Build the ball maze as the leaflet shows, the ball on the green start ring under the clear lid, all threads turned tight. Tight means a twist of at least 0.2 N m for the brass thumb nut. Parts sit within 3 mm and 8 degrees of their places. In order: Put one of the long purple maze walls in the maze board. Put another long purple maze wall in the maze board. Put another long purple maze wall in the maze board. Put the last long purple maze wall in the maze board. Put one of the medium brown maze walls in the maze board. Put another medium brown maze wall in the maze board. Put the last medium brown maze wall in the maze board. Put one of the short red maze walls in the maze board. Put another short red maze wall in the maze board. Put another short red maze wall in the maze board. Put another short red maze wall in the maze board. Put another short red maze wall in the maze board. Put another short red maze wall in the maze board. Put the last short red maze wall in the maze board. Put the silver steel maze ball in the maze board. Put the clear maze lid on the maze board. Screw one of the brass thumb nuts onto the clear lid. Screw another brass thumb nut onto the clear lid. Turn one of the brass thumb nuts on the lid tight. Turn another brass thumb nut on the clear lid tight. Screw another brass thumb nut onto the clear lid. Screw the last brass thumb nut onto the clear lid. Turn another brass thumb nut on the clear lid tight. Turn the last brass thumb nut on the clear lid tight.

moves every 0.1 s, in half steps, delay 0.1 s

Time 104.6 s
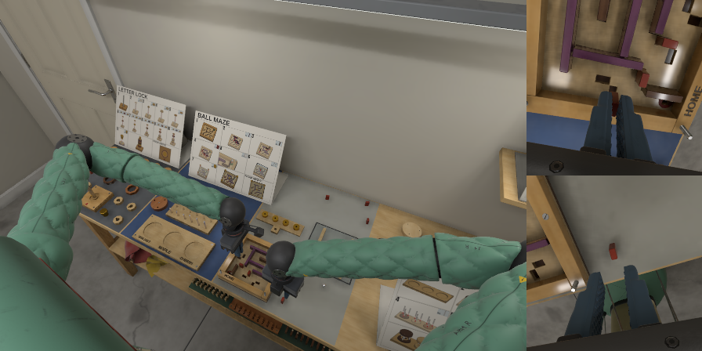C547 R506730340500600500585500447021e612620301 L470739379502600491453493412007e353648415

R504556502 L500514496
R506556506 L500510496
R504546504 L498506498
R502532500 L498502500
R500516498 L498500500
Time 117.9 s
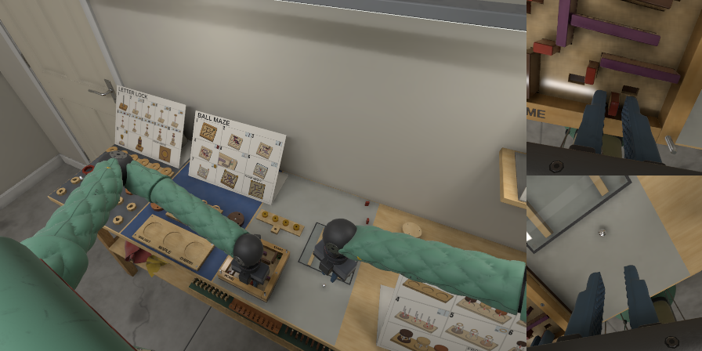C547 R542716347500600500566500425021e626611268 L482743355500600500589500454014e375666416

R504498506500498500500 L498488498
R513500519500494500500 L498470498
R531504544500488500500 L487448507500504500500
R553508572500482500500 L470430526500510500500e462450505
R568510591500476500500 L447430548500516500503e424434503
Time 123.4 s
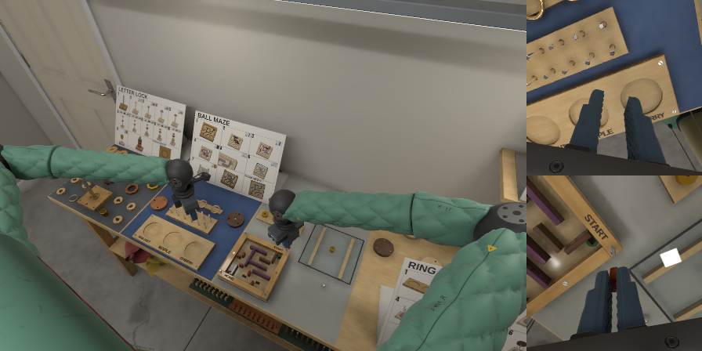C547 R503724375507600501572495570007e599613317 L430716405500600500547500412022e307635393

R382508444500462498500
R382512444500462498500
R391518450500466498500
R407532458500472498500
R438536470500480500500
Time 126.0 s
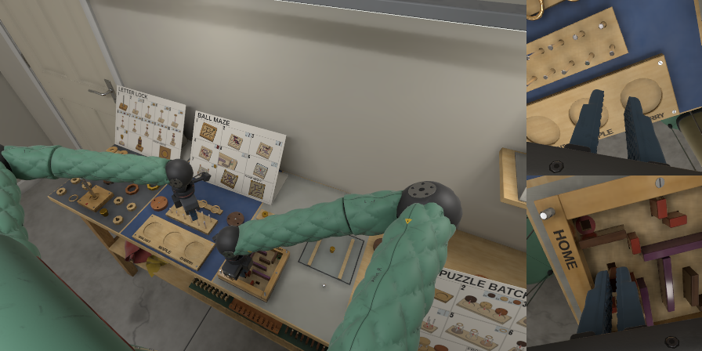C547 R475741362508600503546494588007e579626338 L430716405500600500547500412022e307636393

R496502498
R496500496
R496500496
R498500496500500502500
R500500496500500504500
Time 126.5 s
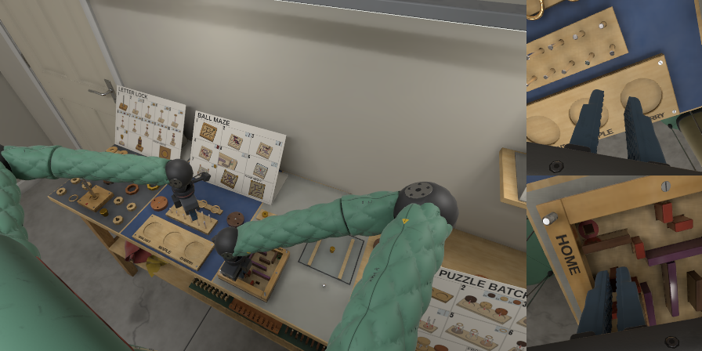C547 R474741362508600503546493588007e578626338 L430716405500600500547500412022e307636393

R502502496497500510500
R506504498493500514500
R506504498493500512500
hold
hold
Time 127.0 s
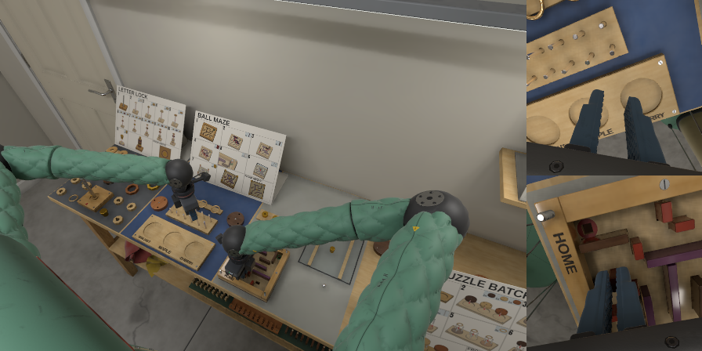C547 R474742362499600500546501589007e583629335 L430716405500600500547500412022e307636393

R502498496500500498510
R502498496500500498507
hold
hold
R500496498
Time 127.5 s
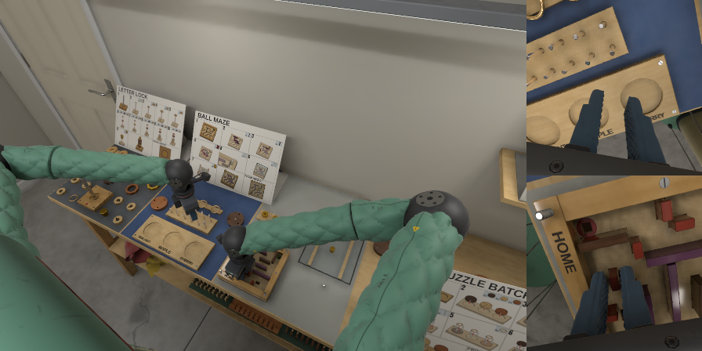C547 R475743362500600500546500589014e583629335 L430716405500600500547500412022e307636393

R498482498
R502462498500502500500e502474498
R520440507500512502500
R545432523498526502500
R576446539494544506500
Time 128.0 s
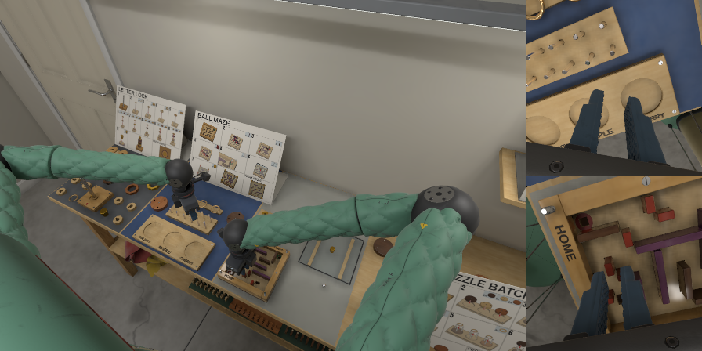C547 R480731365499600499557502582014e587622331 L430716405500600500547500412022e307635393

R599466551491560507500
R610484558491566507500
R610488562493568508503e558508438
R604488559495566508500e548510443
R604488559497566508500e544512445 Le508502505
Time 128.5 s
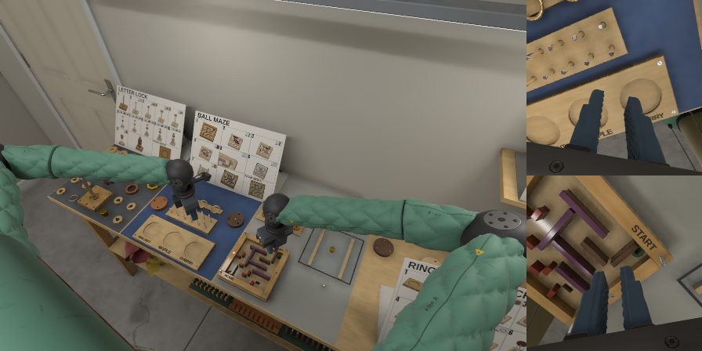C547 R508727381489599496593511536017e604621313 L430716405500600500547500412022e307635393

R606490561497566510500e540520449
R612484566499568510500e533514454
R610494562499566510500e529518458
R608492563501566510500
R612492566503568510503
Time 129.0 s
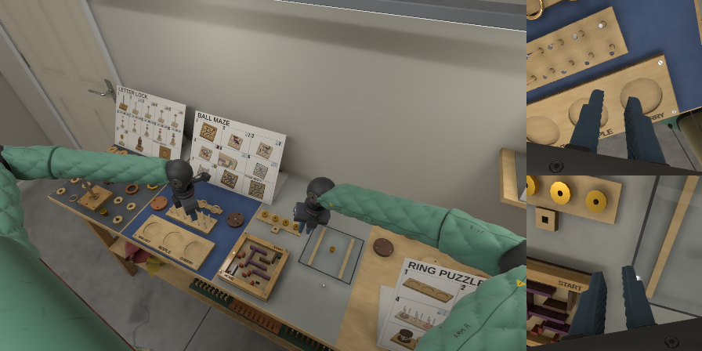C547 R533725397480598503596520483017e613624299 L430716405500600500547500412022e307636393

R610496564505568510500
R610496564505566508500e511514481
R610498566507566509500e505512492 Le510504507
R612498568510566507500
R616500566510568507500
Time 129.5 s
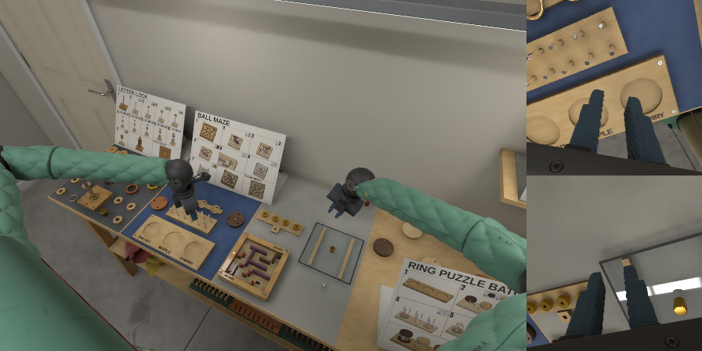C547 R565725416480595522563530429020e618627292 L430716405500600500547500412022e307636392

R612500566510568505500
R612500564510566505503e491514517
R606504561510562503500e486512527
R591508550510554501500e484512533
R558514534508536499500
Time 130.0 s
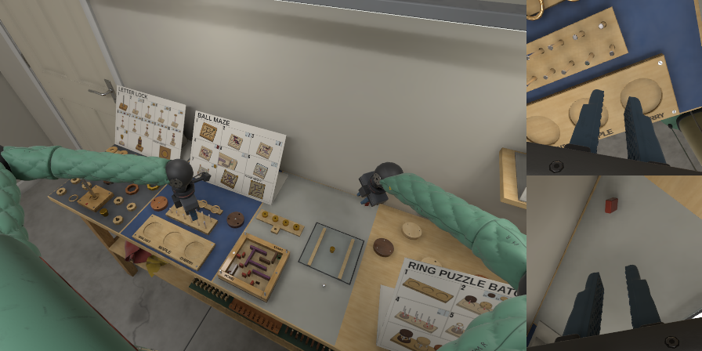C547 R592727432493593537517538409023e617628294 L430716405500600500547500412022e307636392

R529516514504518498500
R510512503
hold
hold
hold
hold
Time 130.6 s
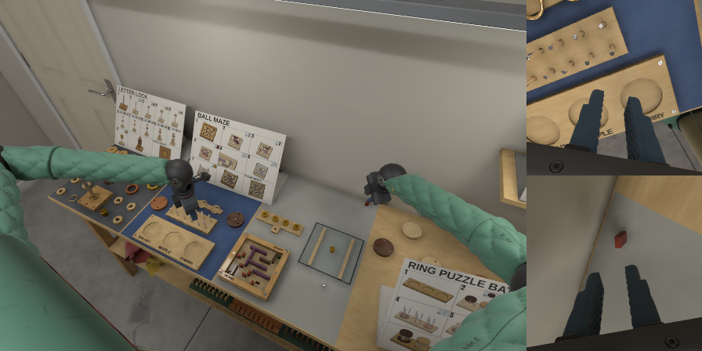C547 R594729433495592538513539409023e616629295 L430716405500600500547500412022e307636392

hold
R498498498
hold
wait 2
R506518500500514500500
R514540505502526500500
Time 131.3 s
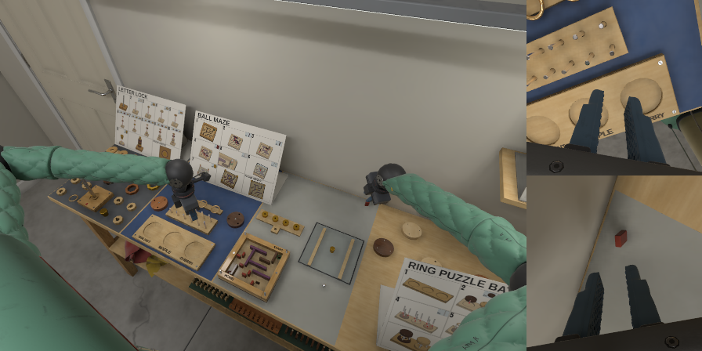C547 R594730433495592538513539409023e616630296 L430716405500600500547500412022e307636392

R515554511502520500500
R515552513
R509544509
R504530504500500500500
R500514502
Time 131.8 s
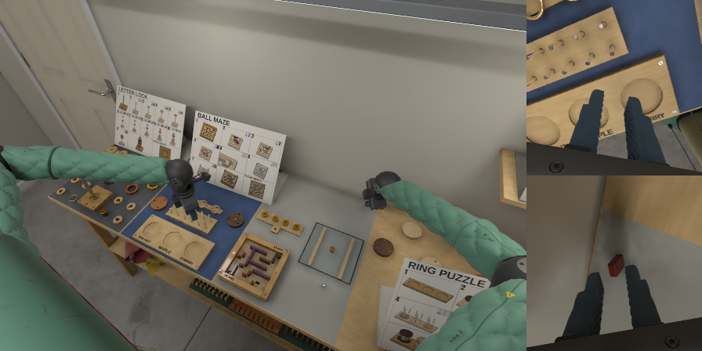C547 R597743437499592539502539408023e613637300 L430716405500600500547500412022e307636392

R498506500500500500477
hold
hold
hold
hold
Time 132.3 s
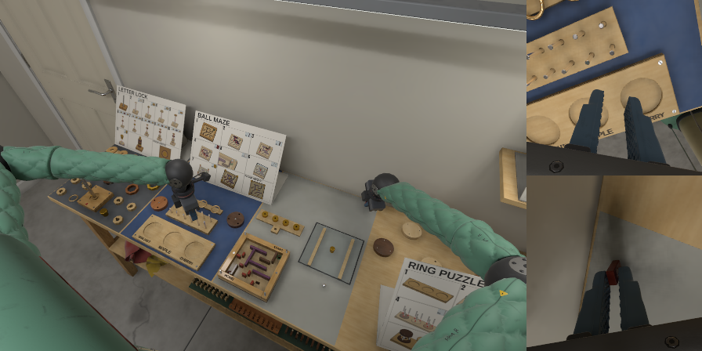C547 R597744437499592539502539408007e612638301 L430716405500600500547500412022e307636392

hold
R500494496
R500480494
R499458490
R489426479500496500500e507466490 Le511502509
R474406464498488500500e515452479
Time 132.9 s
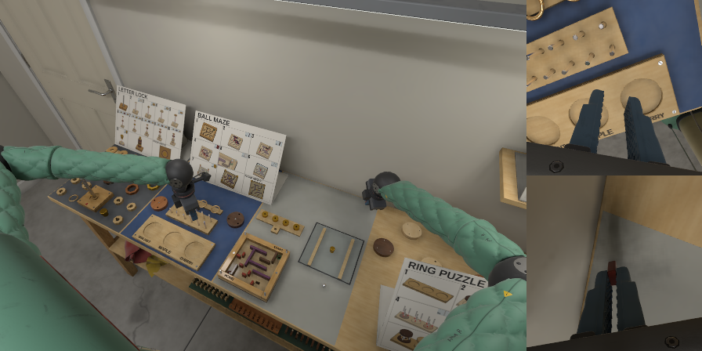C547 R596737435499592539503539408007e614633298 L430716405500600500547500412022e307636392

R444412444494468500500e518462471 Le511504509
R413440426490446501500e516482471 Le511504509
R393468417486432499500
R387484416486424497500
R387494418486424495500
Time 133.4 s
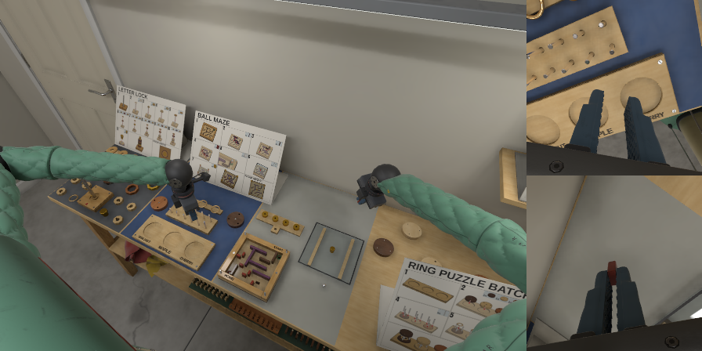C547 R574723418485595528545531416007e619625289 L430716405500600500547500412022e307636392

R387494416486422495500e493502516 Le511502509
R387494416486422493500e486496527
R388492414489422491500e484494531
R390496414491422489500e482494535
R392498414493422487500e475492544
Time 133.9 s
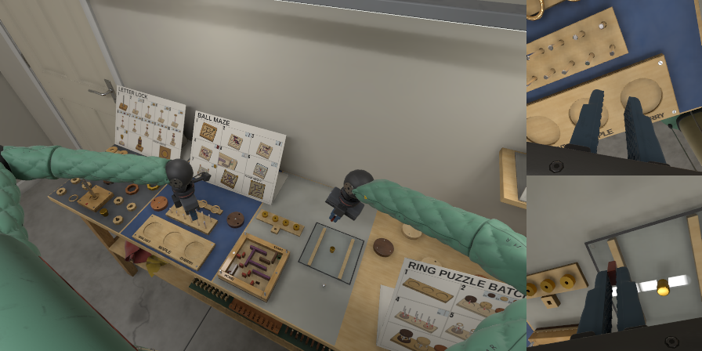C547 R549722399481598508587520456007e617622292 L430716405500600500547500412022e307636392

R391502418495422488500e473492548
R393504421495422488500e468492554
R391506418497422486500e464492560
R395508419499422486500e457492565
R395506423503424486500e451490569
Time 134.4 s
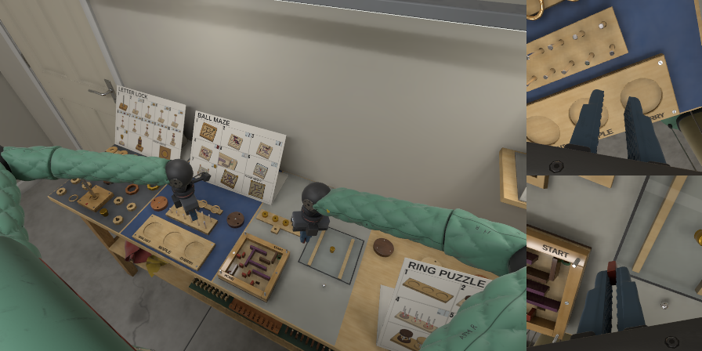C547 R521724379493600495597508522007e610617304 L430716405500600500547500412022e307636393

R395508423505424488500e445494572
R395510423505422488500e443494574
R399512427507426490500e433498578
R410526436507436492500
R427536447506448494500
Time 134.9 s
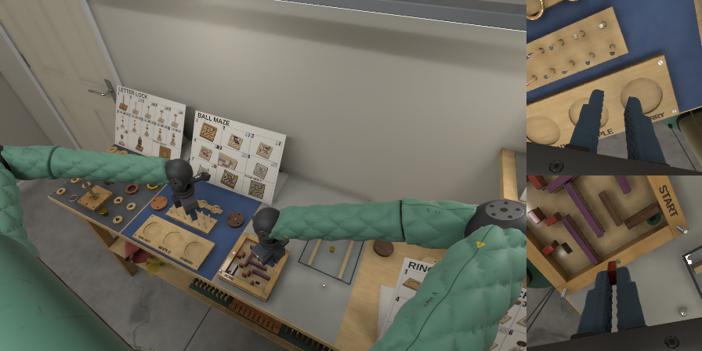C547 R492728359507600501558496581007e595615323 L430716405500600500547500412022e307636393

R458536469504468496500
R483532485
R498518494
hold
hold
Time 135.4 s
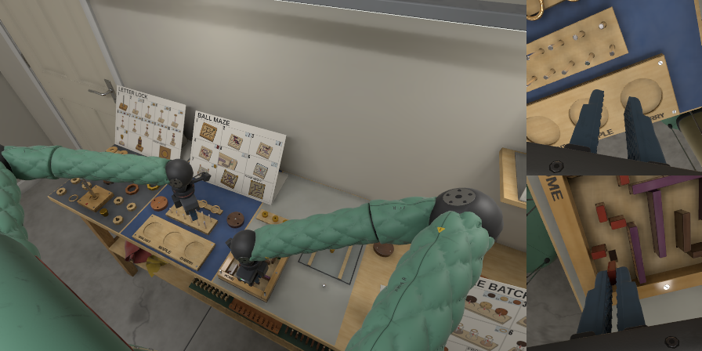C547 R487735355508600503546493589007e590620328 L430716405500600500547500412022e307636393

hold
R500510500
R502520500
R504524498
R504520496502500502500
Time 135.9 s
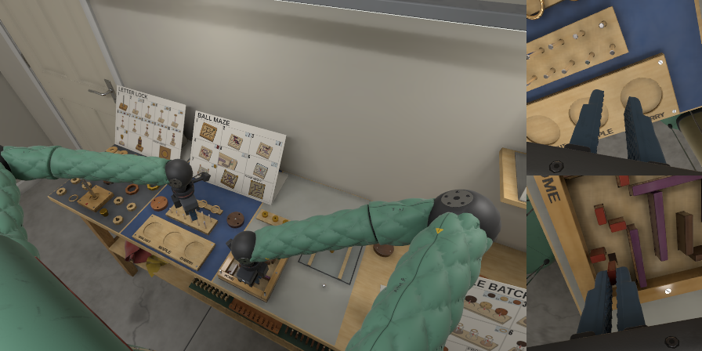C547 R487738355508600503546493588007e590622328 L430716405500600500547500412022e307636393

R504516496
R502510496
R498504498
R496500500
R494500498
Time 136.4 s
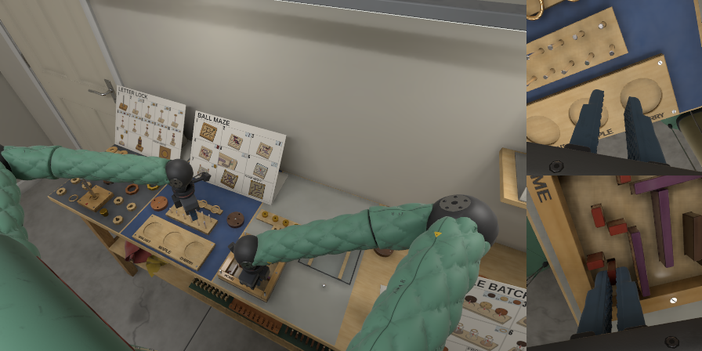C547 R487741355507600504546493588007e590625328 L430716405500600500547500412022e307636393

R494500496
R498500496
R498502496498500506500
R502504496495500512500
R504506498493500516500
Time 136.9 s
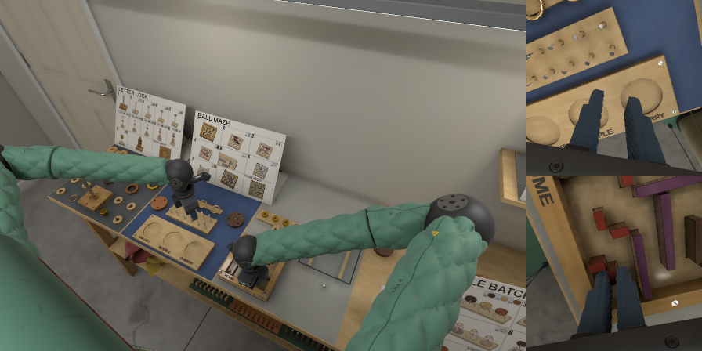C547 R487742355506600503546495588007e591626327 L430716405500600500547500412022e307636393

hold
hold
hold
hold
R500498498500500500510
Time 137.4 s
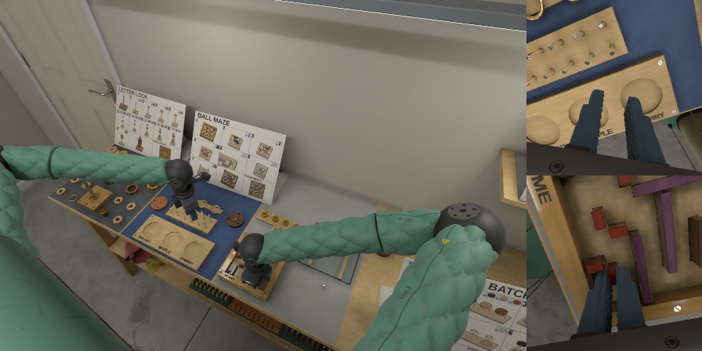C547 R487742355500600500547500589007e593627325 L430716405500600500547500412022e307636393

R502498496500500500507
hold
hold
R500490498
R500472498
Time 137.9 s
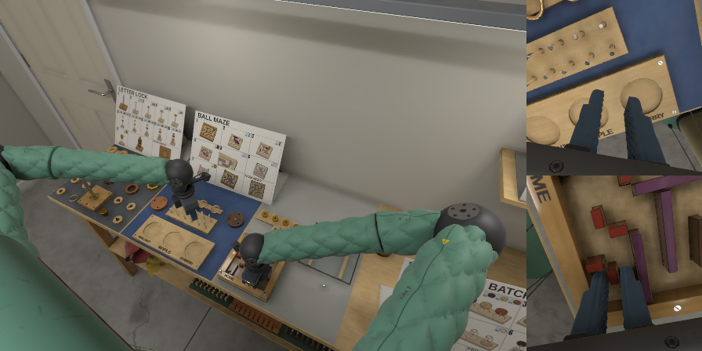C547 R487742355500600500547500589014e594627325 L430716405500600500547500412022e307636393

R510450497500508500500
R530430494500524500500
R555432492500546500504e550462443
R579450489500566500500e561476426
R595470490500578500507e564490416
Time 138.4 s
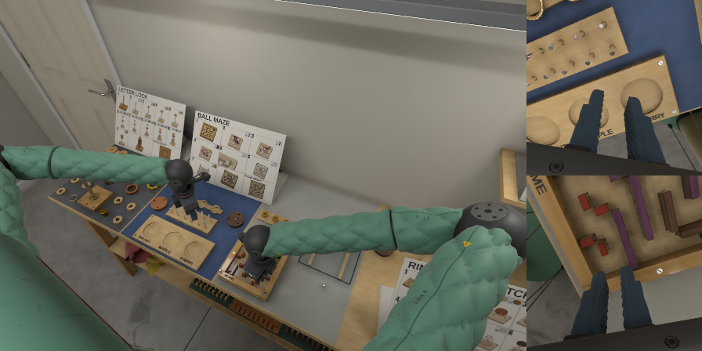C547 R497728354500600500570500571018e603618313 L430716405500600500547500412022e307636393

R599482489500582500500e566498410
R597488491500582500500
R595490490500582500500
R599496489500584500505
R597498489500582498500e542508417
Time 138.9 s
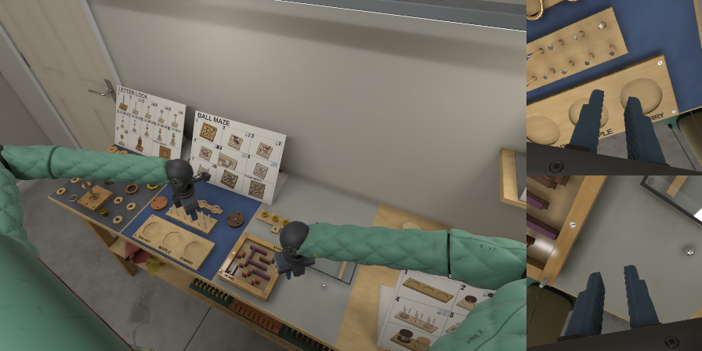C547 R523725352500600500600500505026e619619288 L430716405500600500547500412022e307635393

R591508490500576498500
R581518491500568500500
R559526492500550500500
R534528494500528500500
R510522497500508500503
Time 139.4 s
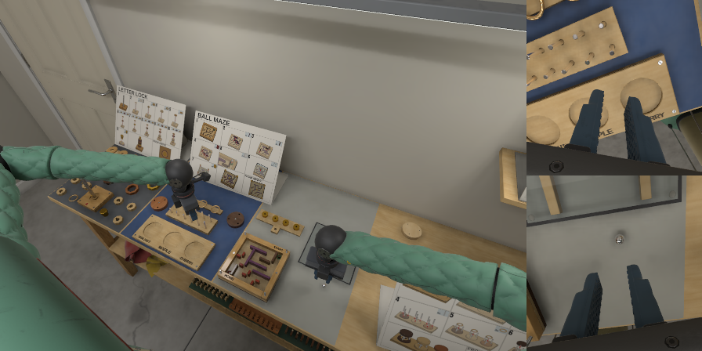C547 R540730351500600500589500455026e626623273 L430716405500600500547500412022e307636392

hold
hold
R500498498
hold
hold
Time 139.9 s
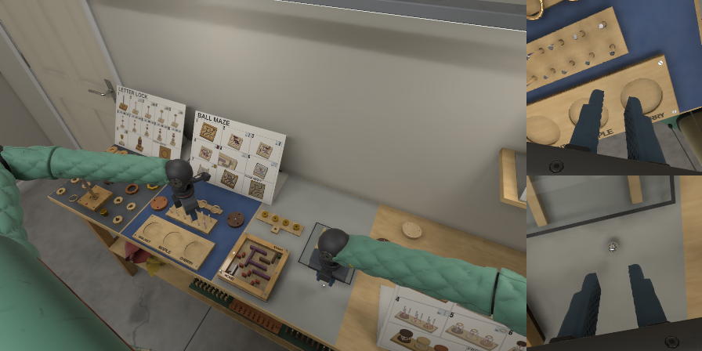C547 R541732351500600500589500454029e626624273 L430716405500600500547500412022e307636393

hold
hold
R500518498
R502538498e493522520
R504554502e490526527
R507554509
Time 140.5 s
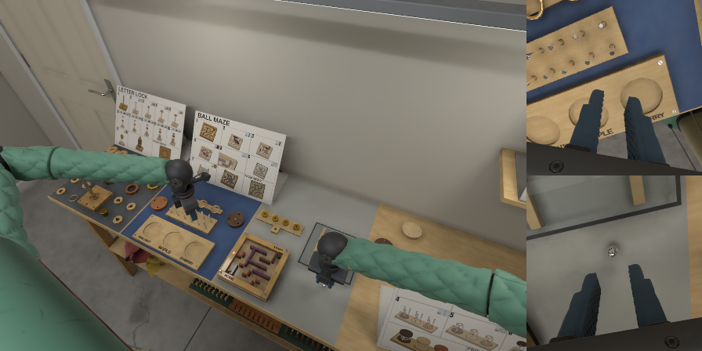C547 R541739351500600500589500454029e625627276 L430716405500600500547500412022e307636392

R504546506
R502534500
R500516496
R500506496502502498471
hold
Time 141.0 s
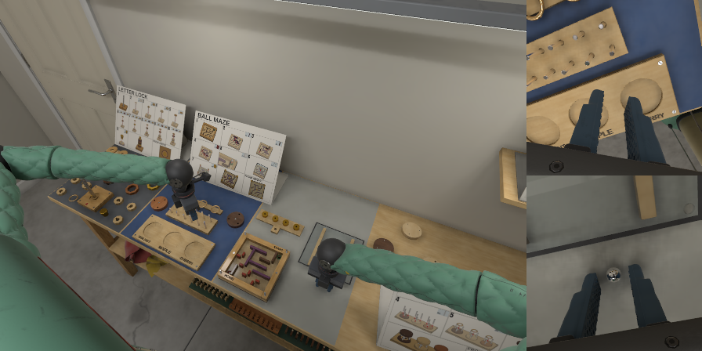C547 R541747352500600500589500454029e624632278 L430716405500600500547500412022e307636393

R500498498500500500500
R502498498
hold
hold
R500496496
R500480496
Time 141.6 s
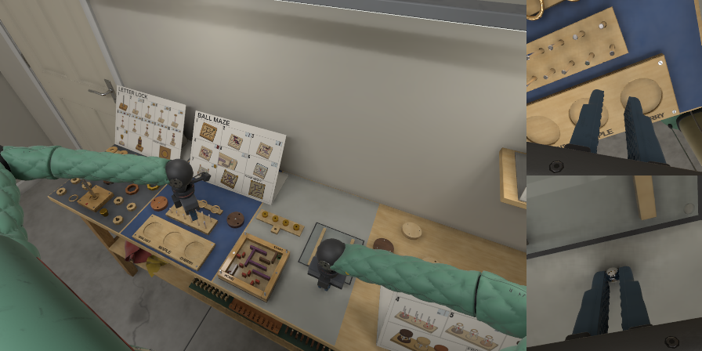C547 R542747352500600500589500454012e624632278 L430716405500600500547500412022e307636393

R498458496
R492422495500506500500
R480398497500516500500e500450498
R455410507500544500500e488464527
R431438519500572500500e476488558
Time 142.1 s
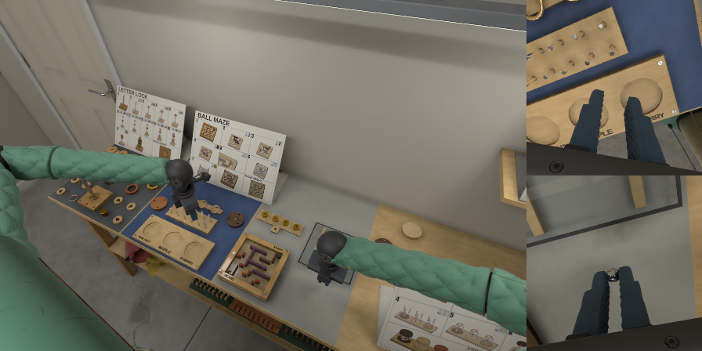C547 R539731352500600500585500447012e624623277 L430716405500600500547500412022e307636392

R416470526498586500500e466512580
R418486530500588500500e462518582 Le508500507
R420498529500588500500e462526580
R420502527502588500500e459528579
R418512524502588500500
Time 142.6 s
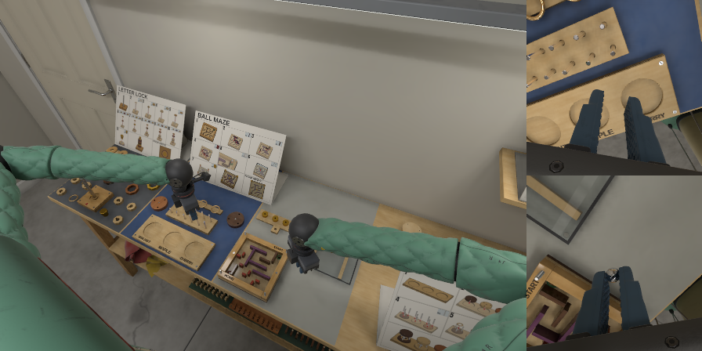C547 R516726360501600499516499401012e615627297 L430716405500600500547500412022e307635393

R418518526502588500500
R426530527502580500500
R438542522502566500500e458550557
R465540512500540502500
R486532503500516502500
